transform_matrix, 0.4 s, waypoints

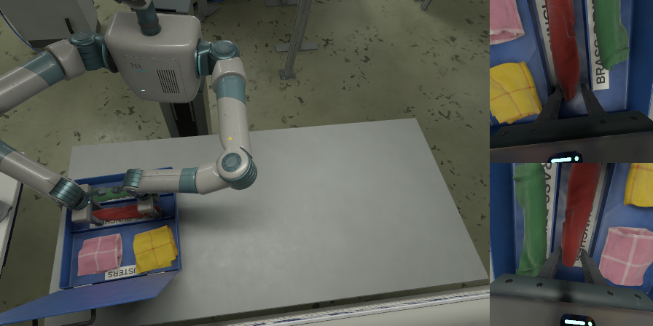R 564 -208 899, 0 1 -100, 97 23 0, 48. L 515 -3 898, 0 1 -100, -97 -23 0, 48. Base. Camera 874 332 2045, -45 1 -89, -6 100 4
right matrix: -0.234 0.972 -0.005 0.564 0.972 0.234 0.007 -0.208 0.008 -0.003 -1.000 0.899; gripper: 0.048
left matrix: 0.235 -0.972 0.000 0.515 -0.972 -0.235 0.006 -0.003 -0.005 -0.002 -1.000 0.898; gripper: 0.048
base: 0.000 0.000 0.000

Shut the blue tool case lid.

right matrix: -0.234 0.972 -0.001 0.565 0.972 0.234 0.001 -0.212 0.001 -0.001 -1.000 0.947
left matrix: 0.235 -0.972 0.001 0.514 -0.972 -0.235 0.005 0.002 -0.004 -0.002 -1.000 0.947
